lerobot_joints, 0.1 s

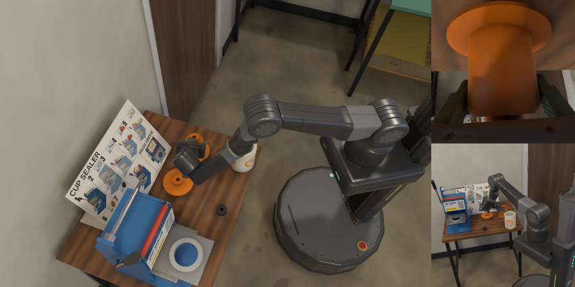R joints 3 81 58 -52 69 -42, 655 -240 60, -25 -72 -64, 94 -33 0, 73. Torso joints 483. Base. Camera 743 548 1296, -12 -52 -84, -98 21 1
{"j1.pos": 3.3, "j2.pos": 81.4, "j3.pos": 57.8, "j4.pos": -51.9, "j5.pos": 69.5, "j6.pos": -42.1, "grip.pos": 66, "t1.pos": 483.4, "forward.pos": 0.0, "left.pos": 0.0, "turn_left.pos": 0.0}

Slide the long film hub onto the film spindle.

{"j1.pos": 3.2, "j2.pos": 78.0, "j3.pos": 59.7, "j4.pos": -51.2, "j5.pos": 70.1, "j6.pos": -43.4, "grip.pos": 57, "t1.pos": 483.4, "forward.pos": 0.0, "left.pos": 0.0, "turn_left.pos": 0.0}
